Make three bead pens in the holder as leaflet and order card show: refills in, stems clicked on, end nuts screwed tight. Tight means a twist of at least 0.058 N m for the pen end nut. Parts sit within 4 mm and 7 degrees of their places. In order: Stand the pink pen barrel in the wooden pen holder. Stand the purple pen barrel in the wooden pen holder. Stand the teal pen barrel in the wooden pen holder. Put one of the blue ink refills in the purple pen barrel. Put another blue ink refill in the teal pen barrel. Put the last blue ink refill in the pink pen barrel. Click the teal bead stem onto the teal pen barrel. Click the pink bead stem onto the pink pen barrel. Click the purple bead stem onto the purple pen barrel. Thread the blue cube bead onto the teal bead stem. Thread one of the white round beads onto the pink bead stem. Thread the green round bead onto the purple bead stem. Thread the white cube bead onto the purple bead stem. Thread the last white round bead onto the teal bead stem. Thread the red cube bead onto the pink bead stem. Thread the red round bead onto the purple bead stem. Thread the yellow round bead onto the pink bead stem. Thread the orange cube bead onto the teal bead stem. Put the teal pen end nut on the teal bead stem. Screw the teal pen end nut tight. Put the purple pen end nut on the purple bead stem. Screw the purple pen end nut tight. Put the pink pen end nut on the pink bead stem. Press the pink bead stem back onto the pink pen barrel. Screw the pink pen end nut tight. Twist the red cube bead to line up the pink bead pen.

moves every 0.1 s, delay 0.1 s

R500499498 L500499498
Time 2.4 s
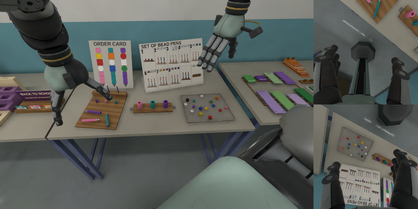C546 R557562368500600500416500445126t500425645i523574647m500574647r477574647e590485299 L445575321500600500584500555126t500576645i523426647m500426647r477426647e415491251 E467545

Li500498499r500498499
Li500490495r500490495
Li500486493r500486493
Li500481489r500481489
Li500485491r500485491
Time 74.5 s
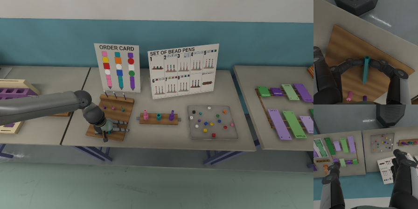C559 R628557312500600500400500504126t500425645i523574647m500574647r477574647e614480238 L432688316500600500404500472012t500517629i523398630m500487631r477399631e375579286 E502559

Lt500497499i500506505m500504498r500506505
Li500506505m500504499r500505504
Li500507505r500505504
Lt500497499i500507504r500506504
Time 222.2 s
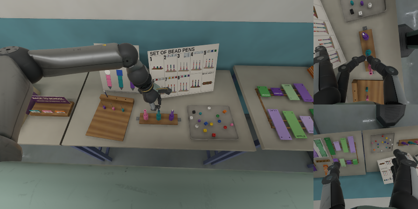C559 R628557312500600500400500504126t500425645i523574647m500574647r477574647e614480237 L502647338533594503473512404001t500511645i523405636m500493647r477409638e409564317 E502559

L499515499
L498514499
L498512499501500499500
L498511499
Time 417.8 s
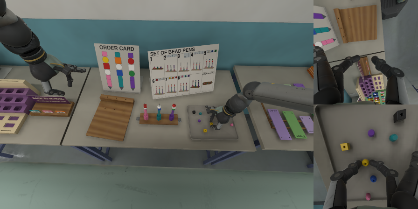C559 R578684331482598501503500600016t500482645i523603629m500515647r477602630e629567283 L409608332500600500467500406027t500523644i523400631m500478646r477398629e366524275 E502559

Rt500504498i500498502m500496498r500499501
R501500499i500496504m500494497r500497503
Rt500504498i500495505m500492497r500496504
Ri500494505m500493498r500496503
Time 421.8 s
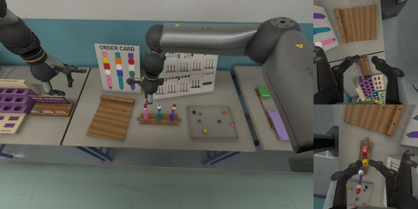C559 R487637340484599495478501598014t500483645i523593637m500515647r477593637e567549321 L409608332500600500467500406027t500523644i523400631m500478646r477398629e367524275 E502559

hold
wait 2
R497500497501500501500
R494502495502500501500
R494502494502500501500
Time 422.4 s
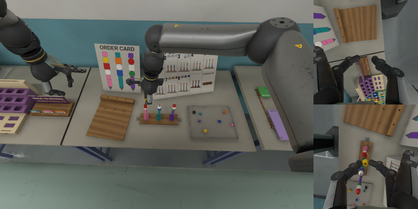C559 R486637340483598496478500598014t500483645i523593637m500515647r477593637e567549321 L409608332500600500467500406027t500523644i523400631m500478646r477398629e367524275 E502559

R496502495
R499503497
R502505498
R502507499
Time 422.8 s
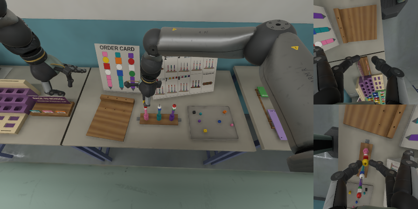C559 R484639338483598497478499598014t500483645i523593637m500515647r477593637e566550321 L409608332500600500467500406027t500523644i523400631m500478646r477398629e367524275 E502559

R502508499
R500509499
R499508499
R498507498
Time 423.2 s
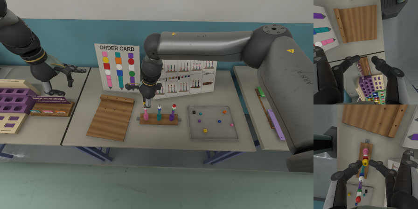C559 R484643338482598497479499598014t500483645i523593637m500515647r477593637e566552321 L409608332500600500467500406027t500523644i523400631m500478646r477398629e367524275 E502559

R499505499
hold
R501500499
hold
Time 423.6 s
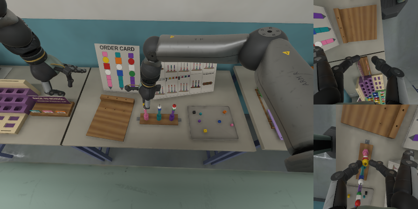C559 R483645339482598497478499598014t500483645i523593637m500515647r477593637e565554321 L409608332500600500467500406027t500523644i523400631m500478646r477398629e367524275 E502559

hold
Rt500503499i500502498m500495498r500502498
Rt500501500i500501499m500498500r500501499
Rt500499500i500501500m500501500r500501500
hold
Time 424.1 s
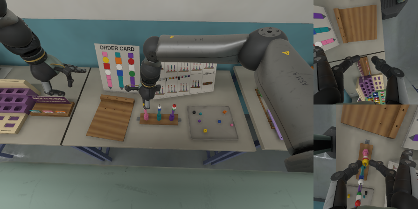C559 R483645338482598497479499598014t500483645i523591639m500515647r477592638e565554321 L409608332500600500467500406027t500523644i523400631m500478646r477398629e367524275 E502559

Rt500499500m500501500
Rt500499500i500501500r500501500
Rt500496500i500499501m500503500r500499501
Rt500494500i500503498m500506500r500503498
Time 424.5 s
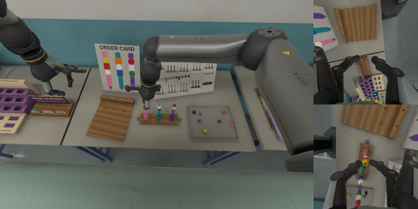C559 R483645338482598497478499598018t500481645i523593637m500517647r477594637e565554321 L409608332500600500467500406027t500523644i523400631m500478646r477398629e367524275 E502559

Ri500506495m500506500r500506495
Ri500508493r500508494
Ri500507494r500504496
Ri500507494r500504496
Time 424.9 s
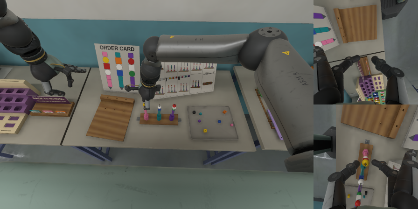C559 R483645338482598497479499598029t500476645i523596635m500522647r477598633e565554321 L409608332500600500467500406027t500523644i523400631m500478646r477398629e367524275 E502559

R501498499r500504497
R501492499
R502484499i500503497e500488501
R508475501500499500500
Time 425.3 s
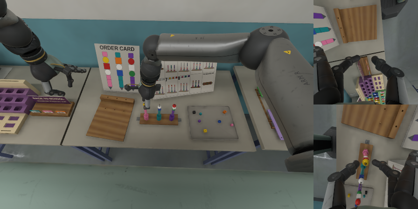C559 R483643338482598497478499598029t500476645i523601631m500523647r477602630e565553321 L409608332500600500467500406027t500523644i523400631m500478646r477398629e367524275 E502559

R517470504500497500500
R534477509500494500500i500503497
R550488513499492499500
R560498515498492499500
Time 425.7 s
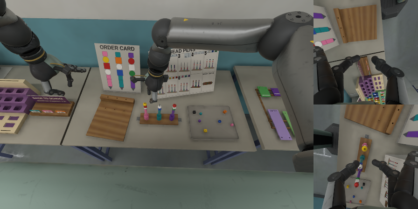C559 R494632342483599497472499596030t500476645i523600632m500523647r477602629e573546320 L410608332500600500467500406027t500523644i523400631m500478646r477398629e367524275 E502559

R560505514499492499500i500504496e535495491
R561511512499492499500e533496490
R559514509499492499500
R559517507499493499500
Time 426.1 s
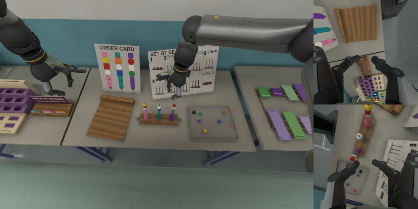C559 R520636349486599493461501592030t500476645i523600631m500523647r477602629e589544316 L409609332500600500467500406027t500523644i523400631m500478646r477398629e367525274 E502559

R559519506500494499500
R560520505500495499500
R559522502500495500500e525505486
R559523501500495500500
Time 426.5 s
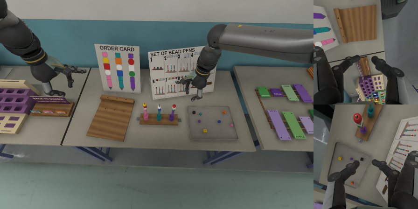C559 R545645352488599491453502588030t500476645i523600631m500523647r477602629e602547310 L409609332500600500467500406027t500523644i523400631m500478646r477398629e367525274 E502559

R558523500500496500500
R556524498500497501500
R556525497501497501500
R557525496501497501500e516509487
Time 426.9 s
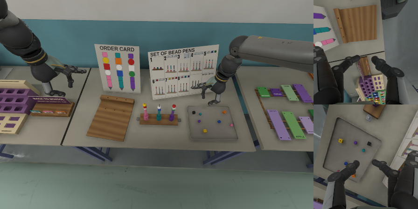C559 R570656353487599489447502585030t500476645i523600631m500523647r477602629e612551303 L409609332500600500467500406027t500523644i523400631m500478646r477398629e366525275 E502559

R554524496501498501500e512509491
R550523496e509511490
R544522495501498500500e505511494
R536521495501498500500e502511496
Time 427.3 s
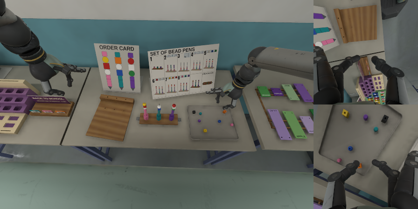C559 R592666352486598490445501583030t500476645i523600631m500523647r477602629e619554297 L409607332500600500467500406027t500523644i523400631m500478646r477398629e366524274 E502559

R529520496501499500500e499511500
R517518498501499500500
R507516499
R502510498
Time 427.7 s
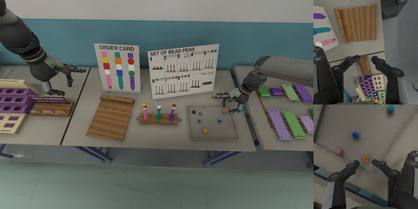C559 R602674351486598490443500582030t500476645i523600631m500523647r477602629e619558296 L409608332500600500467500406027t500523644i523400631m500478646r477398629e366524275 E502559

R500502499
R500499499500500500500
hold
hold
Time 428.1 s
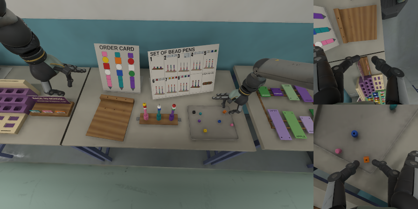C559 R603677351486598490443500582030t500476645i523600631m500523647r477602629e619560297 L409608332500600500467500406027t500523644i523400631m500478646r477398629e366524274 E502559

hold
hold
R498499499
hold
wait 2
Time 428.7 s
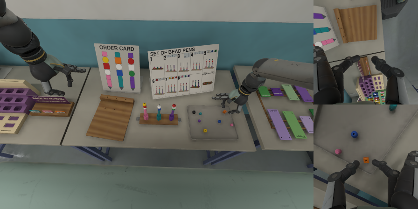C559 R603677351486598490443500582030t500476645i523600631m500523647r477602629e618560297 L409608332500600500467500406027t500523644i523400631m500478646r477398629e366524275 E502559

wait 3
R500504500500499500500
R500509501500498500500
R500512500500498500500
R500511500
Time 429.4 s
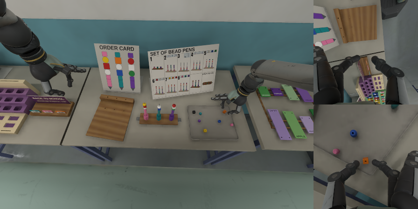C559 R603680352486598489441500581030t500476645i523600631m500523647r477602629e617562298 L409608332500600500467500406027t500523644i523400631m500478646r477398629e366524275 E502559

R500509500501499500500
R500506499
R501503499
hold
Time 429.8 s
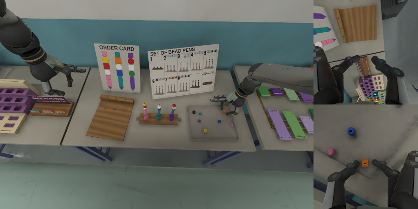C559 R603683352486598490440500580030t500476645i523600631m500523647r477602629e615565299 L409608332500600500467500406027t500523644i523400631m500478646r477398629e366524274 E502559

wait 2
Rt500505500i500503498m500495500
Rt500508500m500492500
Rt500506500
Rt500506499m500494499
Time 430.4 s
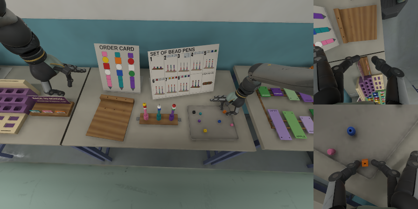C559 R603684352486598490440500580025t500477645i523601631m500521647r477602629e615565299 L409608332500600500467500406027t500523644i523400631m500478646r477398629e366524274 E502559

Rt500506499m500494499
Ri500498501m500494498r500498501
Rt500503499i500494505r500496503
Rt500503499m500494498r500494505
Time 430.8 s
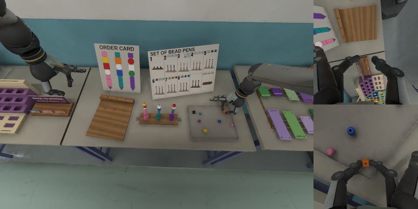C559 R603684352486598490440500580013t500484645i523602629m500514647r477602630e615565299 L409608332500600500467500406027t500523644i523400631m500478646r477398629e366524275 E502559

Ri500496504
Ri500494504r500495504
R499492499t500504499i500496503r500495504
R499481499
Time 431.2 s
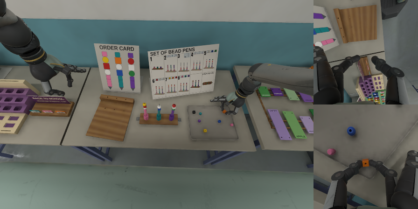C559 R603684352486598490440500580012t500484645i523596635m500514647r477596635e615565299 L409608332500600500467500406027t500523644i523400631m500478646r477398629e366524275 E502559

R490471497500501500500i500498502
R474466495500502501500
R461466494501503501500i500499501r500501499e508481496
R453468494502503501500i500503498e504481499
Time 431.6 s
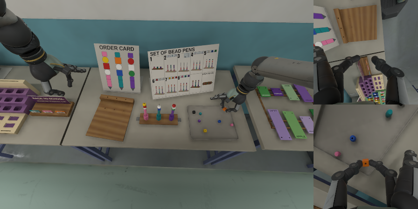C559 R597673351485598491441499581012t500484645i523593637m500514647r477592638e619558296 L409608332500600500467500406027t500523644i523400631m500478646r477398629e366524274 E502559

R448469495502503501500e500486502
R448470496501503501500r500498501
R448471497500503501500
R448471497501503501500
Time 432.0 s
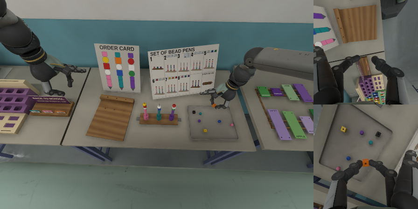C559 R576659349484599494445496584012t500484645i523595636m500514647r477593637e621551296 L409608332500600500467500406027t500523644i523400631m500478646r477398629e366524275 E502559

R449472497501504501500e486489514
R447470497500505501500
R447471496499505501500
R447473495498506501500
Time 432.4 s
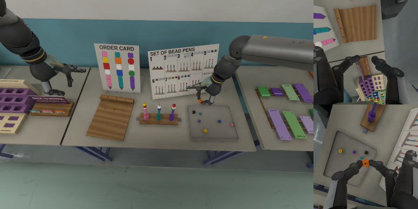C559 R553646348483598497451494587012t500484645i523595636m500514647r477591638e615547301 L409608332500600500467500406027t500523644i523400631m500478646r477398629e366524275 E502559

R447475494498506500500
R446477493498507500500e468490521
R447480492498507500500
R448484490498507500500
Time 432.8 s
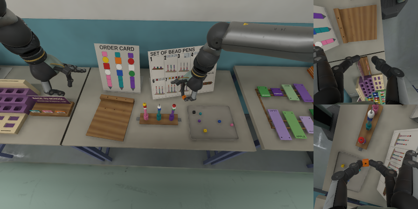C559 R533637345482598496458496591012t500484645i523595636m500514647r477591638e603544309 L409608332500600500467500406027t500523644i523400631m500478646r477398629e367524275 E502559

R453491488498506500500
R460498489498505500500
R473506492499504500500
R486513495
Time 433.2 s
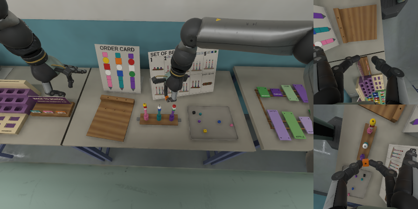C559 R509633340482598495468499595012t500484645i523595636m500514647r477591638e589545316 L409609332500600500467500406027t500523644i523400631m500478646r477398629e367525275 E502559

R495512497
R500506498
hold
hold
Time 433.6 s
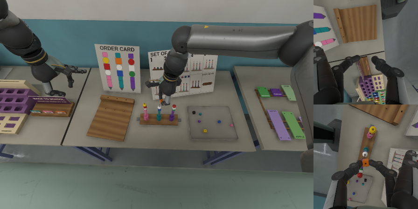C559 R505637339482598495470500595012t500484645i523595636m500514647r477591638e586548317 L409609332500600500467500406027t500523644i523400631m500478646r477398629e367524275 E502559

R501499499500501500500
hold
R501500499
hold
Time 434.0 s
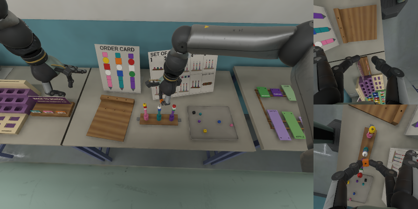C559 R505637339482598495471500596012t500484645i523595636m500514647r477591638e586548317 L409609332500600500467500406027t500523644i523400631m500478646r477398629e367525275 E502559

hold
R502500498
R503500498
hold
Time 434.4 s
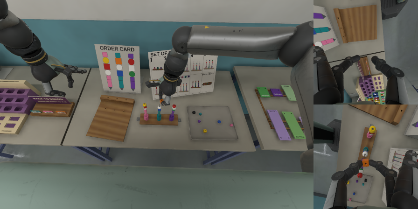C559 R505638339482598495471500596012t500484645i523595636m500514647r477591638e586548317 L409609332500600500467500406027t500523644i523400631m500478646r477398629e367525275 E502559

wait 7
R501498499
hold
hold
hold
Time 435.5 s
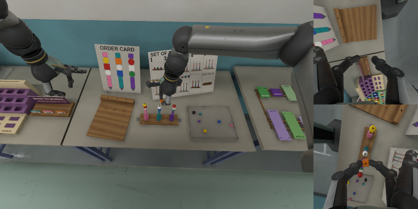C559 R505637339482598495471500596012t500484645i523595636m500514647r477591638e586548317 L409609332500600500467500406027t500523644i523400631m500478646r477398629e367525275 E502559

R496501497
R493502495501500499500
R493501495
R494501496
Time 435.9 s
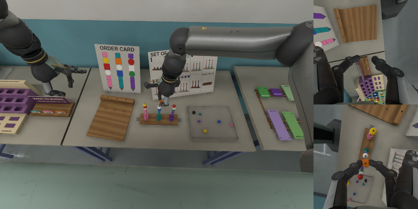C559 R503638338483598495471499596012t500484645i523595636m500514647r477591638e584549317 L409609332500600500467500406027t500523644i523400631m500478646r477398629e367525275 E502559

R498503498
R501505498501500500500
R502507499
R502509499
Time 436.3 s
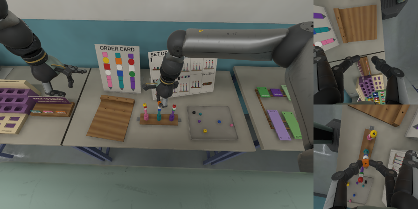C559 R502640337483598496471499596012t500484645i523595636m500514647r477591638e583550318 L409609332500600500467500406027t500523644i523400631m500478646r477398629e367525275 E502559

R501509499
R500508500
R500506500
R501505500
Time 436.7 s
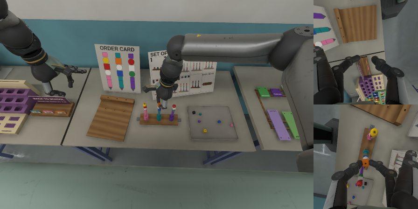C559 R502644338483598496471499596012t500484645i523595636m500514647r477591638e582552318 L409609332500600500467500406027t500523644i523400631m500478646r477398629e367525275 E502559

hold
R501500499
hold
hold
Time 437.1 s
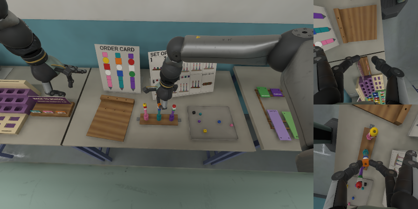C559 R502645338483598496471499596012t500484645i523595636m500514647r477591638e582553318 L409609332500600500467500406027t500523644i523400631m500478646r477398629e367525275 E502559

Rt500502499m500497499
Rt500501500m500499500
Rt500499500m500501500
Rt500499500
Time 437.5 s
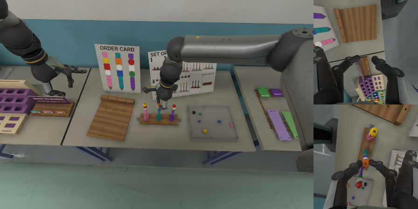C559 R502645338483598496471499596013t500484645i523595636m500515647r477591638e582553318 L409609332500600500467500406027t500523644i523400631m500478646r477398629e367525275 E502559

Rt500498500m500501500
Rm500501500
Rt500495500m500505500r500501500
Rt500493500i500504497m500507500r500506496
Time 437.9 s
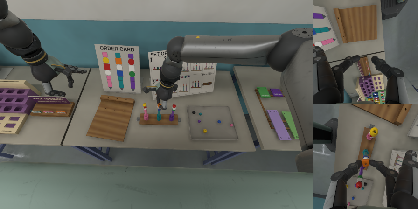C559 R502645338483598496471498596016t500482645i523595636m500516647r477591638e582553318 L409609332500600500467500406027t500523644i523400631m500478646r477398629e367525275 E502559

Ri500505496r500508494
Rr500508493
Rt500498499i500504496r500506495
Ri500503497
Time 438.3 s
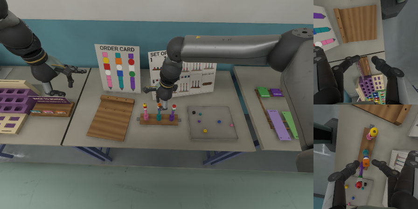C559 R502645338483598496471498596029t500476646i523599632m500523647r477599632e582553318 L409609332500600500467500406027t500523644i523400631m500478646r477398629e367525275 E502559

Ri500504497r500503498
Ri500503498
R501495499i500503497
R501488499
